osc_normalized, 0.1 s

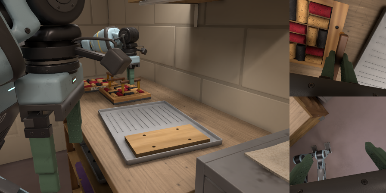R 402 -364 192, 0 0 -100, 0 -100 0, 110. L 469 428 102, 1 -1 -100, 43 -90 1, 13. Base. Camera 509 -666 369, 2 95 -30, 100 -3 -2

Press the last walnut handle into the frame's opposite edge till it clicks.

[0.000, 0.000, 0.000, 0.000, 0.000, 0.000, -1.00, -0.001, 0.021, -0.009, 0.000, 0.000, 0.000, 1.00, 0.000, 0.000, 0.000]
